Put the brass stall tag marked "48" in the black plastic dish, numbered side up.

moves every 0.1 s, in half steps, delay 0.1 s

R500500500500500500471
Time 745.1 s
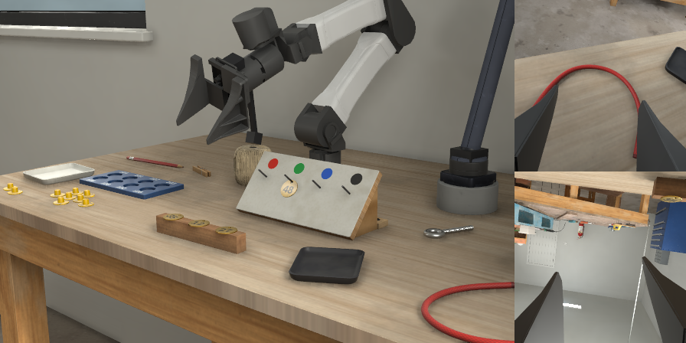C513 R469558568430543442571528435075 L577560451416549477473500596075

R505500496504500495500
R512500491510502487500
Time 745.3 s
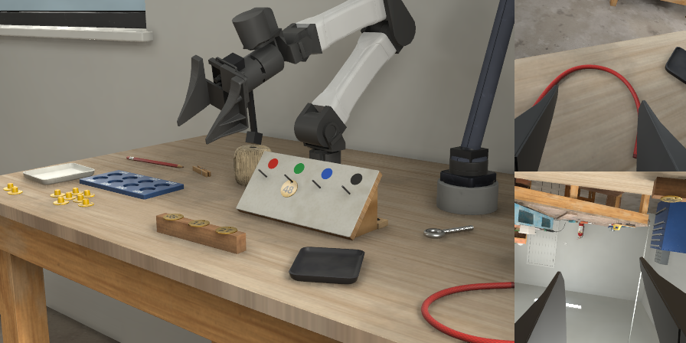C513 R469558568431544443571528435048 L577560451416549477473500596075

R523500480518504476500
R535498467525506467500
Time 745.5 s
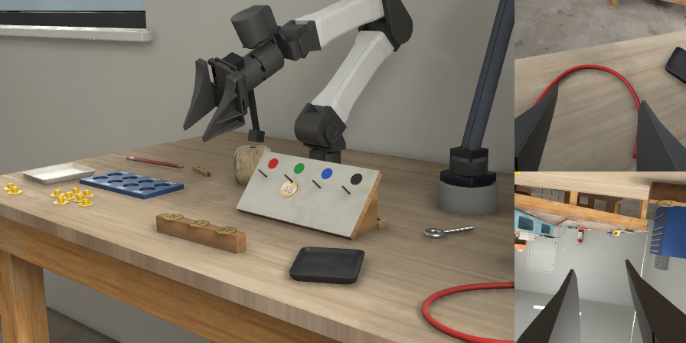C513 R470559568432548444572527436046 L577560451416549477473500596075

R552500454533508457500
R567502445539510449500
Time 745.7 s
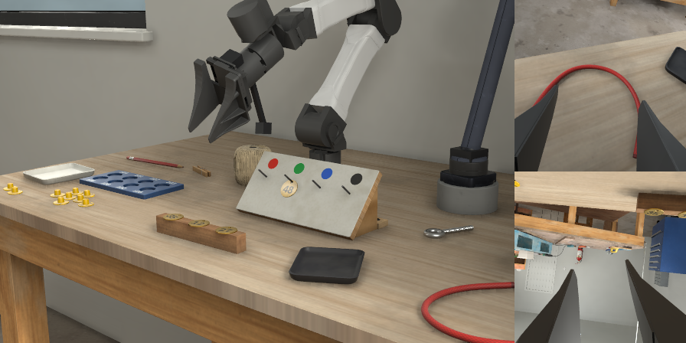C513 R474559565437560450574524437046 L577560451416549477473500596075

R577506438544510446500
R581512434545512444500
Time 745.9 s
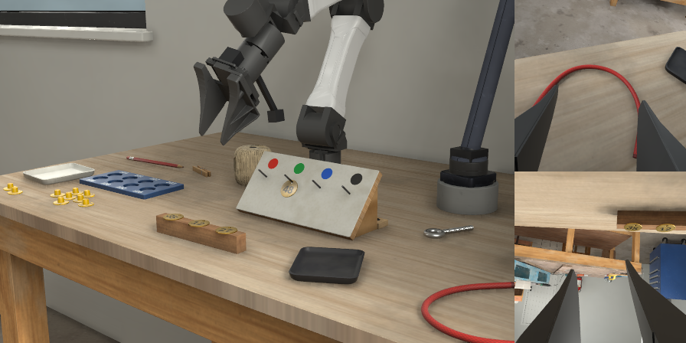C513 R480559560447574459575520437046 L577560451416549476473500596075

R585520434545512444500
R586528437545512444500
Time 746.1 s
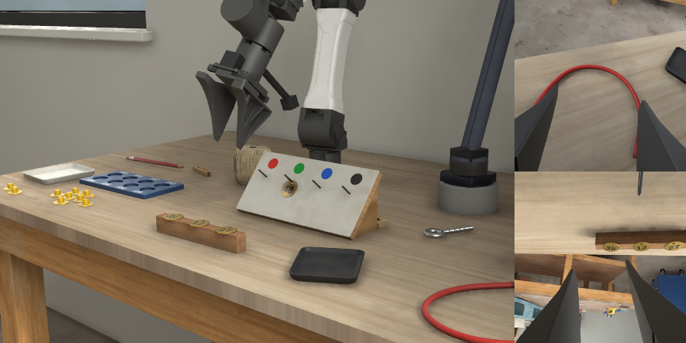C513 R489560553463590475576514437046 L577560451416549476473500596075

R581532446544510443500
R575536454544510443500
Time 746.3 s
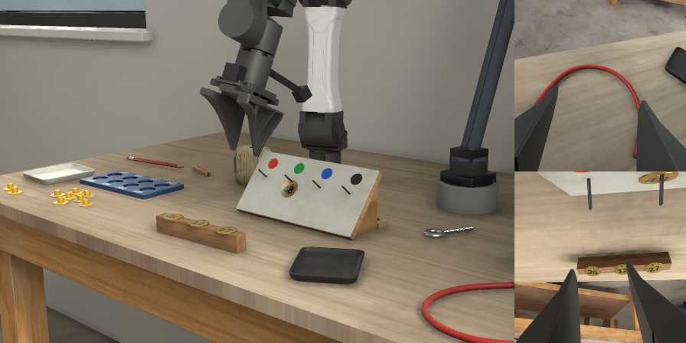C513 R494562549474595485576511436046 L577560451416549476473500596075

R564536469541510446500
R551538479538510451500
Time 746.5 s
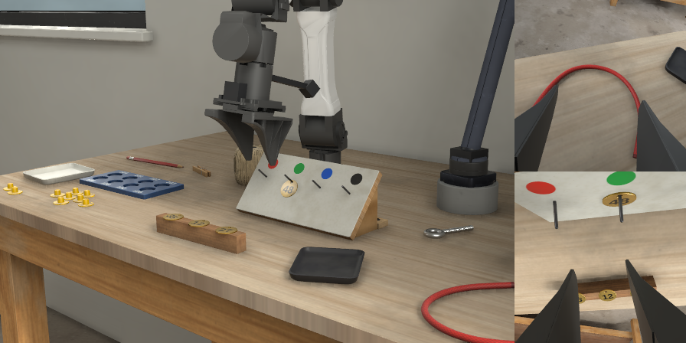C513 R500565545491600499576506435046 L577560451416549476473500596075

R534534491530508460500
R524530495521504469500
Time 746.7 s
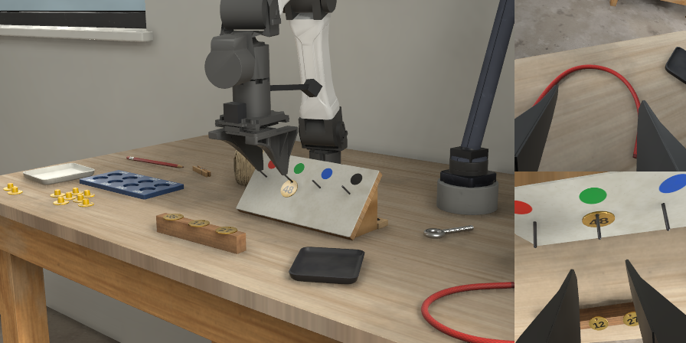C513 R504568544505599510575503434046 L577560451416549477473500596075

R511520498513504480500
hold
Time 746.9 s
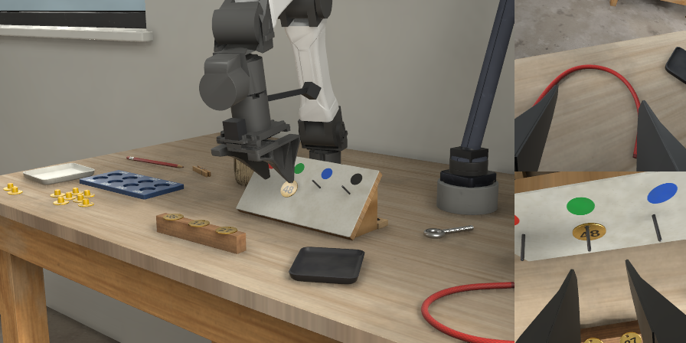C513 R506570544514598516574501433046 L577560451416549477473500596075

hold
R500502500501500498500
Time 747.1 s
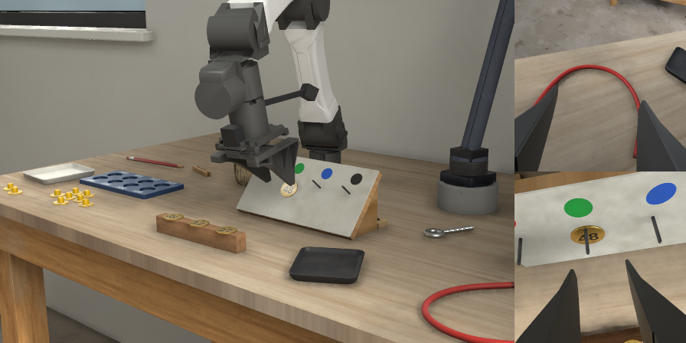C513 R506571544516597518574500432046 L577560451416549477473500596075

R500502500501500498494
R500504503
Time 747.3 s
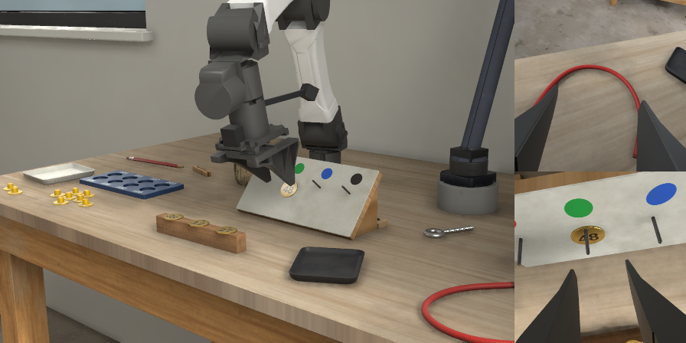C513 R507571544516597518574500432045 L577560451416549477473500596075

R502508511
R505512519
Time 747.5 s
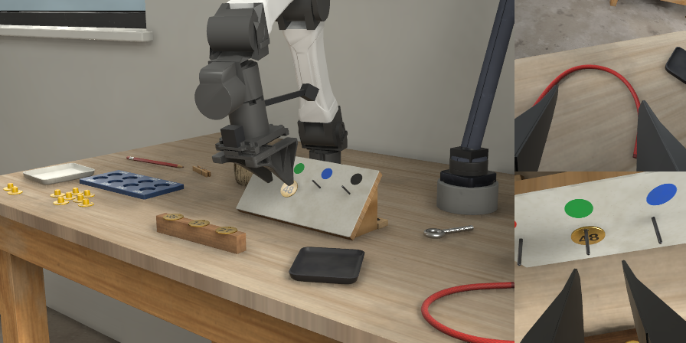C513 R507572545516597518574500432040 L577560451416549476473500596075

R511514526
R510510523
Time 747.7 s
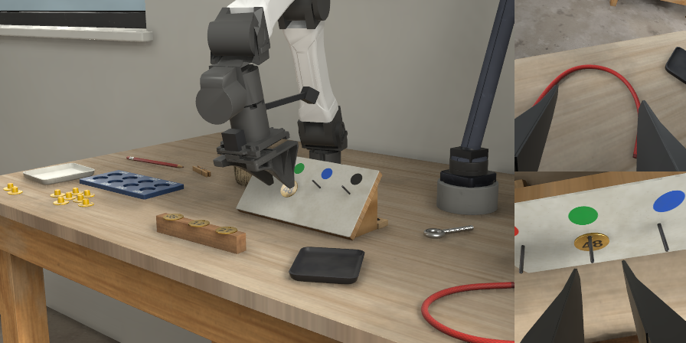C513 R507573546517597519574501432040 L577560451416549476473500596075

R508508516
R506506509
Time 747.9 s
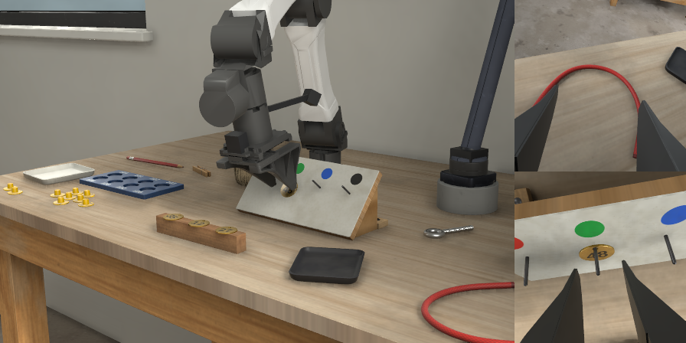C513 R508574548517597519574501432040 L577560451416549477473500596075

hold
hold
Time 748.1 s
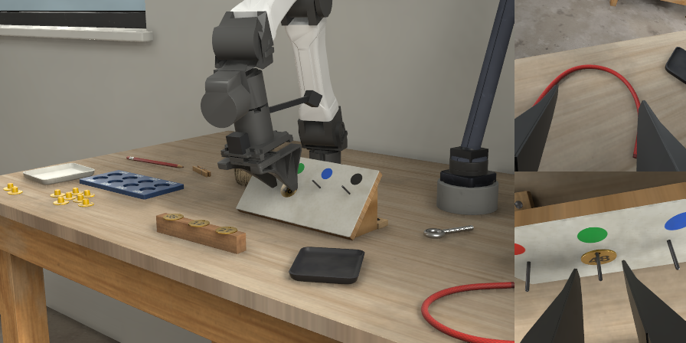C513 R509574549516597519574501432040 L577560451416549477473500596075

hold
R503500502
R506504505
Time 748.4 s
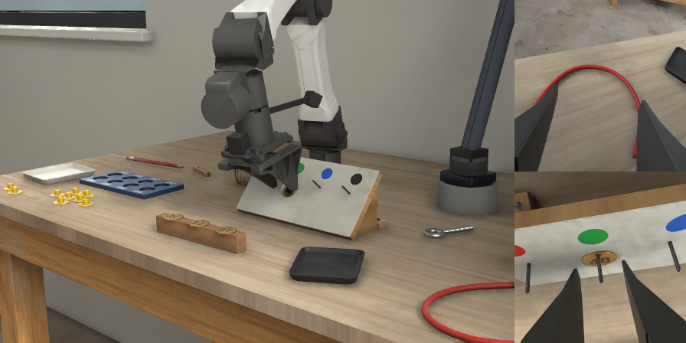C513 R509575549516597519574501433040 L577560451416549476473500596075

R508506506
R510506507
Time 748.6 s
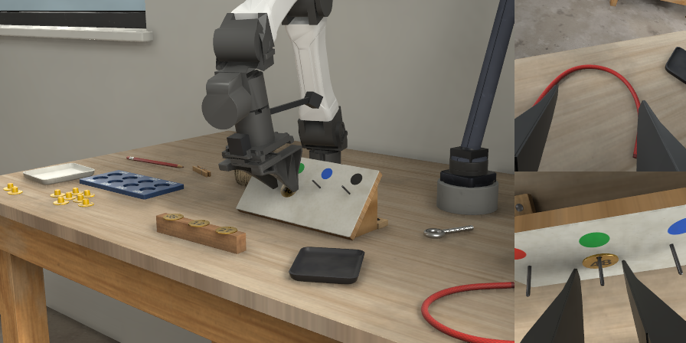C513 R509575550517597519574501433040 L577560451416549477473500596075

R508504506
hold
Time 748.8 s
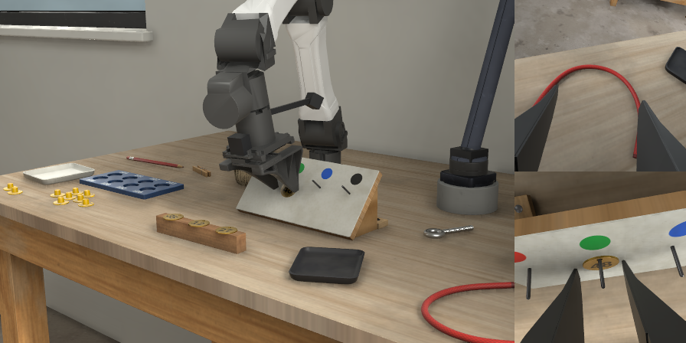C513 R509575550516597518574500432040 L577560451416549477473500596075

hold
R508504506502500497488
hold
R509504504
hold
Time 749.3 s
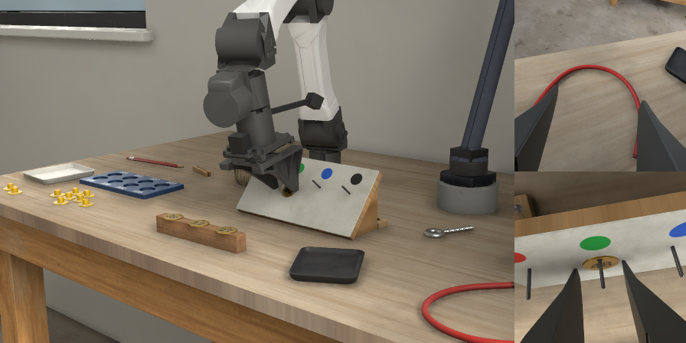C513 R509575550516597517574500432040 L577560451416549476473500596075

hold
hold
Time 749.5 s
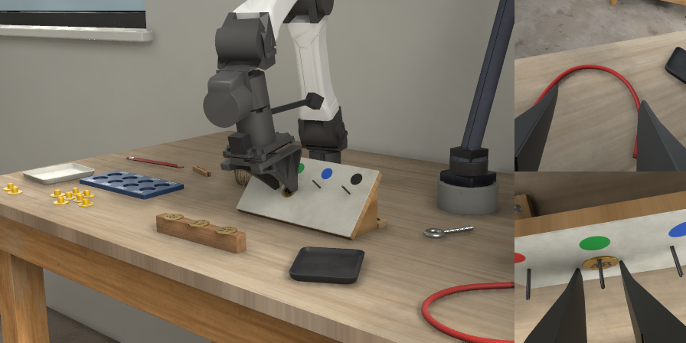C513 R509575550516597517574500432031 L577560451416549477473500596075

R508504506502500497494
hold
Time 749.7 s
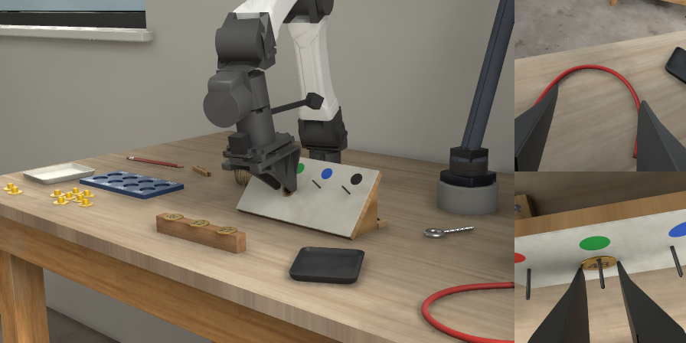C513 R509575550516597517574500432031 L577560451416549477473500596075

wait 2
R503500502
R500498497
R497492490
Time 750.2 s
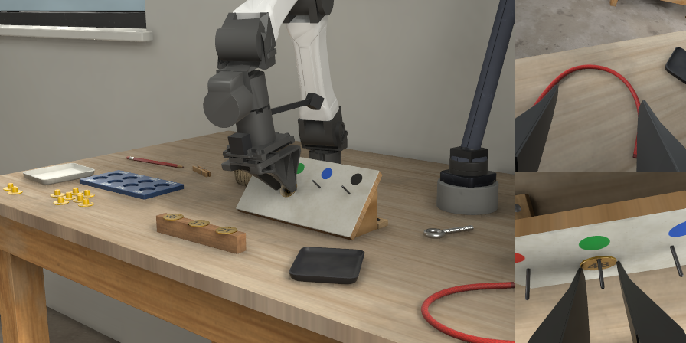C513 R509575550516597517573500432031 L577560451416549477473500596075

R493486487
R489482482
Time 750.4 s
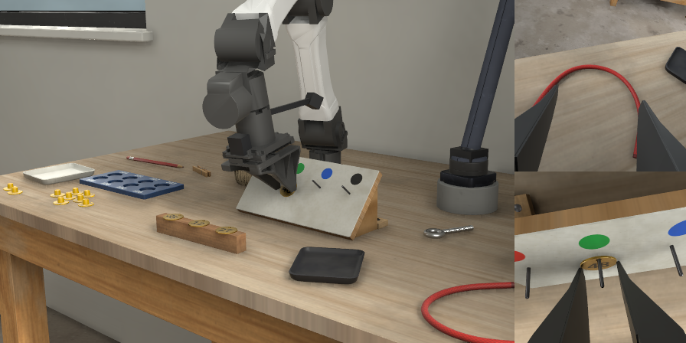C513 R509575549517597518574500432031 L577560451416549477473500596075

R486482479
R481480478
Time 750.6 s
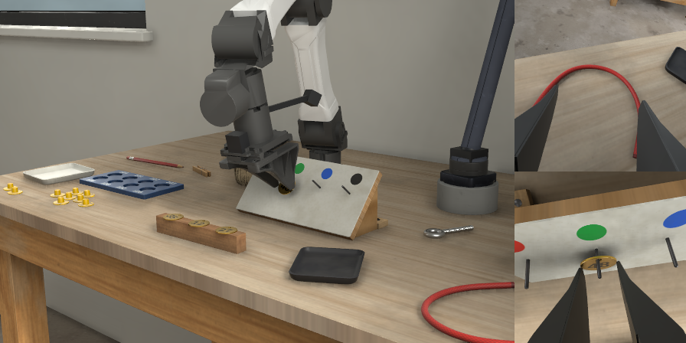C513 R508574548517597519574500433031 L577560451416549476473500596075

R481478478
R484480478494500505500
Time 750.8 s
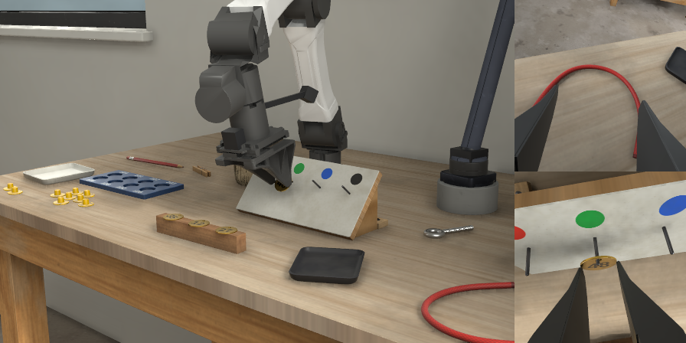C513 R506572547517597519574500433031 L577560451416549477473500596075

R491482478488500509500
R496486469482500517500
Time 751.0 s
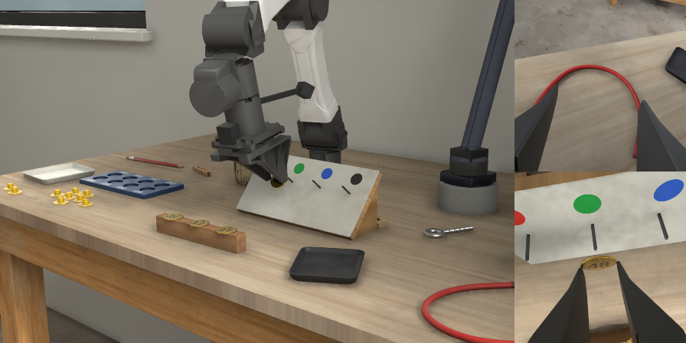C513 R505570544516597517574500433031 L577560451416549476473500596075

R500482447472498524500
R511480426467496527500
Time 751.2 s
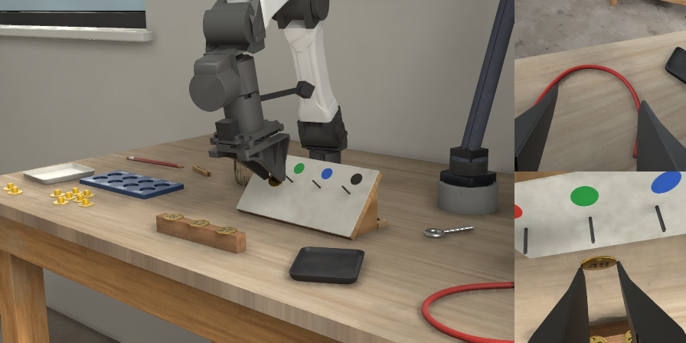C513 R504569542511599512574500433031 L577560451416549477473500596075

R521482413467496527500
R528492403469498527500
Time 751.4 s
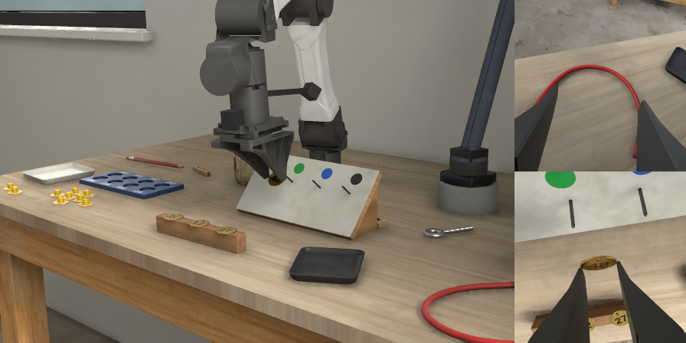C513 R505568535502600502575499434031 L577560451416549477473500596075

R532498396469498527500
R535500391469498527500
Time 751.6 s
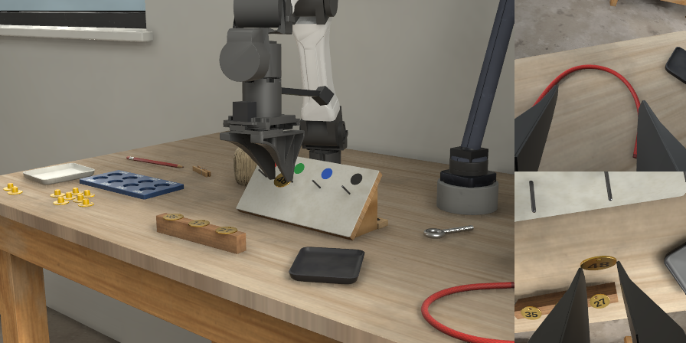C513 R507567529497600495575499434031 L577560451416549477473500596075

R538504388471498525500
R539512389471498525500
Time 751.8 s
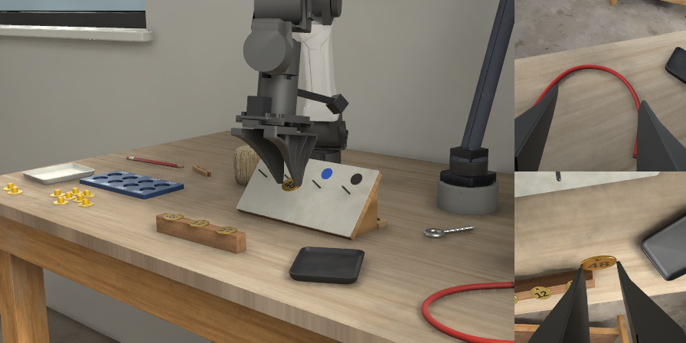C513 R510567520489598485576499435031 L577560451416549476473500596075

R539522394471498525500
R539528399469498527500
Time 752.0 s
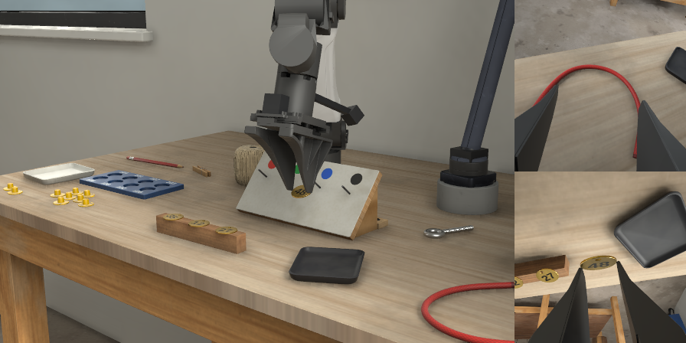C513 R513568510482596477576499435031 L577560451416549477473500596075

R536530407469496527500
R530528427471496525500
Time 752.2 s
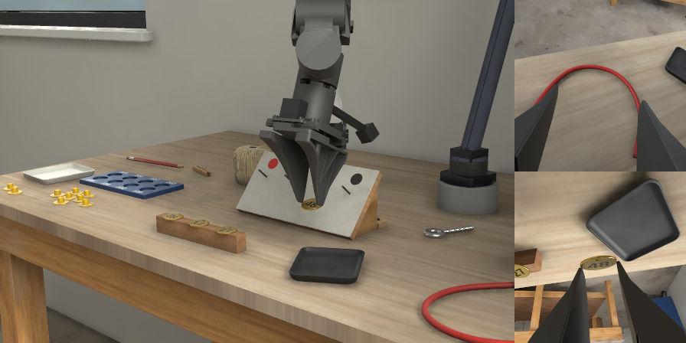C513 R517571499473590466577499436031 L577560451416549477473500596075

R522532451477498520500
R513536473487500513500
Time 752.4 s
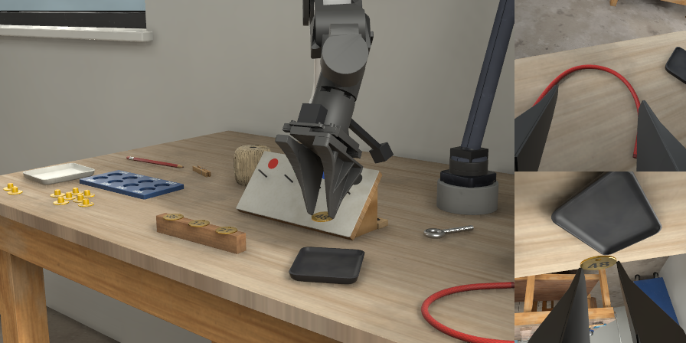C513 R519572494468585459578499437031 L577560451416549477473500596075

R508536483
R504526491
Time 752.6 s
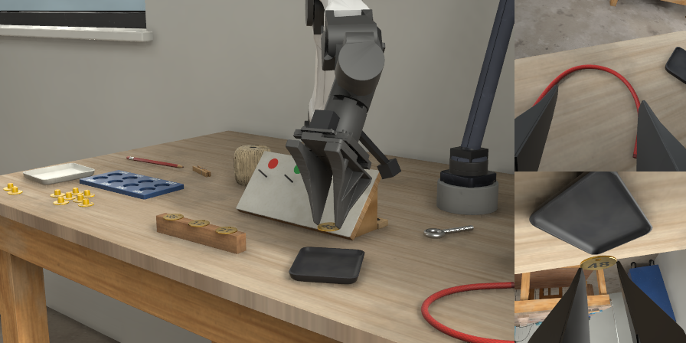C513 R521575491464582455578499437031 L577560451416549476473500596075

hold
hold
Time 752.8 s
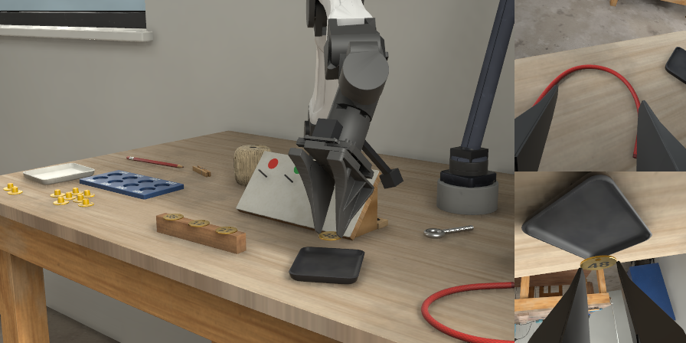C513 R521577490464581454578499437031 L577560451416549477473500596075

hold
R500518500
R498528499
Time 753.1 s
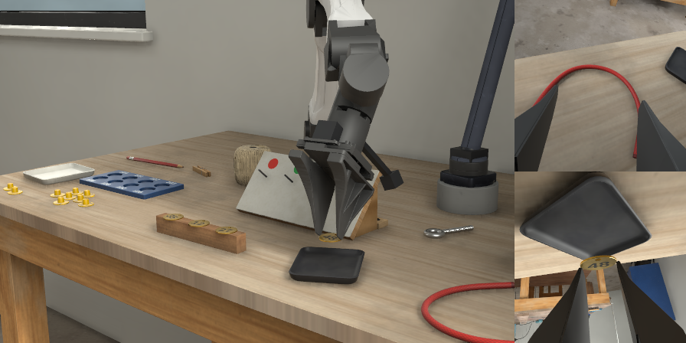C513 R521577490464581454578499437031 L577560451416549477473500596075

R498536496
R498536496
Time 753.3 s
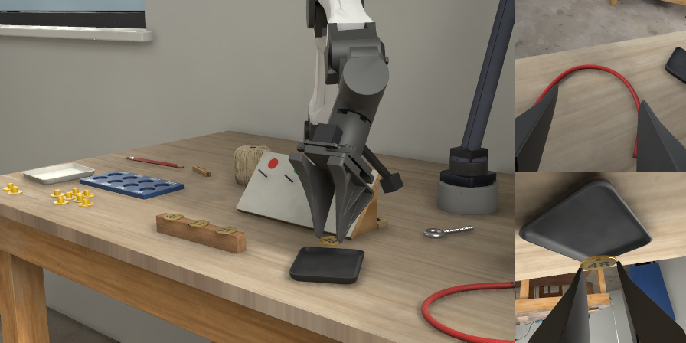C513 R521579490464581454577499437031 L577560451416549477473500596075

R497536498
R494536501
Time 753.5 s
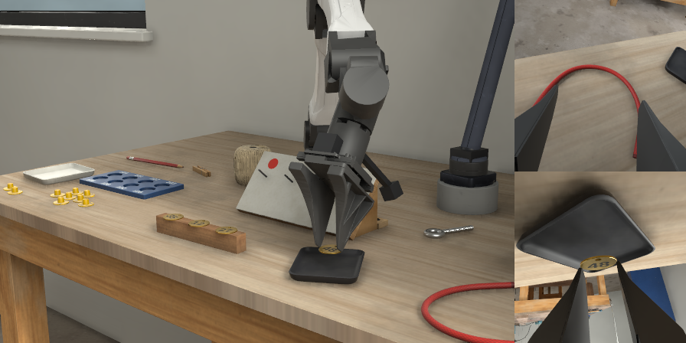C513 R520582489464581455578500437031 L577560451416549477473500596075

R496532502
R496528502
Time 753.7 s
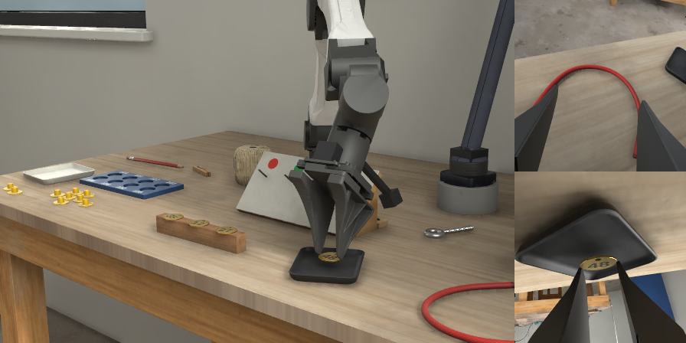C513 R520585489463581454578499437031 L577560451416549477473500596075

R496522502
R497518500
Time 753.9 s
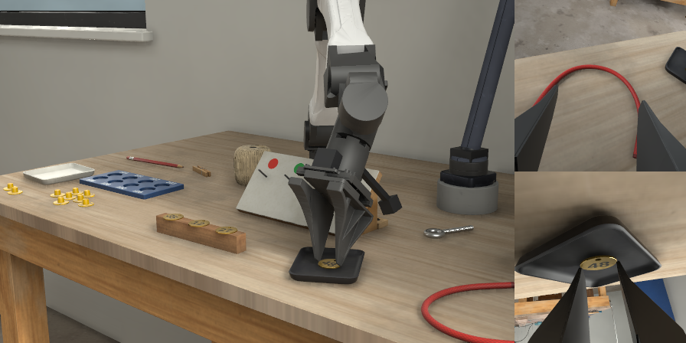C513 R520587489463581454578499437031 L577560451416549477473500596075

R498518503502500501500
hold
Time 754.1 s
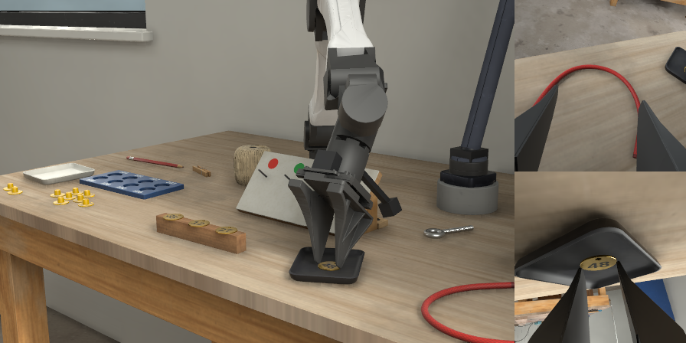C513 R520587489463580453578499437031 L577560451416549476473500596075

hold
hold
